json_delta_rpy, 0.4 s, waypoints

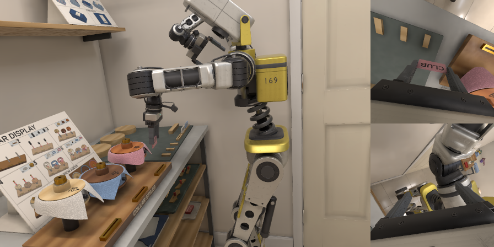R 175 -160 393, -72 -24 -64, -69 19 70, 110. L 420 92 101, 14 2 -99, -12 99 0, 71. Base. Camera -60 1184 467, 28 -92 -26, -96 -26 -11

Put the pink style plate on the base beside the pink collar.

{"right": {"position": {"x": -0.9, "y": -0.8, "z": 0.1}}, "left": {"position": {"x": 0.4, "y": -1.7, "z": 0.0}, "rotation": {"roll": 0.1, "pitch": 0.0, "yaw": 0.0}, "grip": 0.55}, "base": {"forward": 0.0, "left": 0.0, "turn_left": 1.9}}
